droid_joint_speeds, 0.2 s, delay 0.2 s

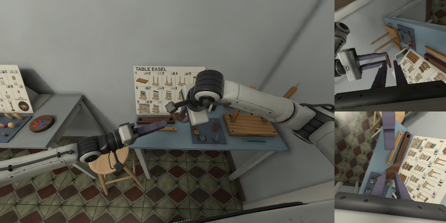R joints 61 37 -64 121 -131 98 -25, 477 -133 947, 42 3 -91, 90 9 42, 29. L joints 56 47 -92 110 54 6 70, 450 -36 943, 36 -91 -18, 31 31 -90, 22. Torso joints 392. Base. Head -8 48. Camera 148 -11 1359, 66 -10 -74, -15 -99 0

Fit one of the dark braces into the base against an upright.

[0.01, 0.00, 0.00, 0.00, 0.01, 0.01, 0.00, 1.00, -0.21, -0.37, -0.09, -0.62, -0.27, 0.94, 0.11, 0.82, -0.004, 0.000, 0.000, 0.00, 0.00, 0.00]
